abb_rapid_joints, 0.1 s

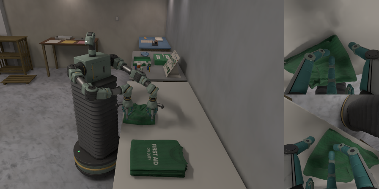R joints 82 19 -93 94 116 -100 -24, 484 -35 79, -5 5 -100, -64 77 7, 41, tips 0 -58 147, 11 7 147, -12 7 147. L joints 76 3 -68 39 103 -118 -157, 642 88 79, -4 5 -100, 64 -76 -7, 41, tips 0 57 146, 12 -7 147, -12 -7 147. Torso joints 371. Base. Camera 1497 -1073 983, -57 69 -44, 76 65 2
T_ROB_R: MoveAbsJ [82.1,19.0,-92.8,94.1,115.8,-99.6,-23.9], vmax, fine, tool0;
T_ROB_R: g_MoveTo 40.8;
T_ROB_R: Set_thumb [0.0,-58.1,146.5];
T_ROB_R: Set_index [11.5,6.5,146.5];
T_ROB_R: Set_middle [-12.1,6.9,146.5];
T_ROB_L: MoveAbsJ [76.4,2.6,-68.0,38.8,103.3,-117.7,-157.2], vmax, fine, tool0;
T_ROB_L: g_MoveTo 40.9;
T_ROB_L: Set_thumb [0.0,57.5,146.3];
T_ROB_L: Set_index [12.2,-7.1,146.6];
T_ROB_L: Set_middle [-12.1,-6.7,146.9];
Set_torso [370.9];
Set_base [0.0,0.0,0.0];

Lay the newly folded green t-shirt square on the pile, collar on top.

T_ROB_R: MoveAbsJ [79.9,19.0,-92.8,93.3,113.6,-98.5,-25.1], vmax, fine, tool0;
T_ROB_R: g_MoveTo 40.7;
T_ROB_R: Set_thumb [0.0,-58.3,146.5];
T_ROB_R: Set_index [11.4,6.3,146.5];
T_ROB_R: Set_middle [-12.0,6.8,146.5];
T_ROB_L: MoveAbsJ [75.9,-0.4,-68.1,32.2,100.1,-114.1,-162.1], vmax, fine, tool0;
T_ROB_L: g_MoveTo 40.7;
T_ROB_L: Set_thumb [0.0,57.6,146.2];
T_ROB_L: Set_index [12.5,-7.1,147.1];
T_ROB_L: Set_middle [-12.7,-6.9,147.1];
Set_base [-0.1,-0.1,0.0];
